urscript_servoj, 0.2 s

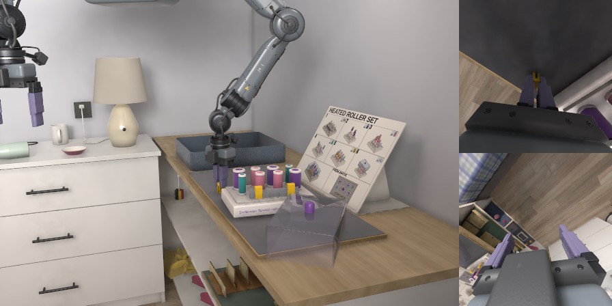R joints 77 10 -98 66 -75 -8 146, 531 -56 332, 0 0 -100, 0 -100 0, 94. L joints -21 50 -65 94 2 -41 42, 19 284 45, 0 0 -100, 51 86 0, 12. Torso joints 713. Base. Camera 1366 611 484, -95 -21 -24, -21 98 -1
servoj([1.3403, 0.1798, -1.7127, 1.1555, -1.3122, -0.1338, 2.5454]) # right
rq_move(0) # right
servoj([-0.3685, 0.8768, -1.1360, 1.6394, 0.0335, -0.7087, 0.7416]) # left
rq_move(223) # left
set_torso([0.713])
set_base([0.000, 0.000, 0.0000])

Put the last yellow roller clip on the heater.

servoj([-0.3934, 0.9648, -1.1358, 1.7863, 0.0399, -0.7702, 0.7224]) # left
rq_move(255) # left
